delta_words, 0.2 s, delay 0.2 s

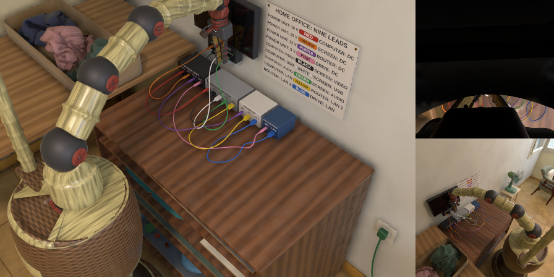R 34 1201 1641, 7 100 6, 68 0 -74, 9. Base. Camera 2063, -2 71 70, 100 2 0

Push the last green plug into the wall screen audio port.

R right 9 up 1 away 7 tipaway 1 tipright 1 close 4
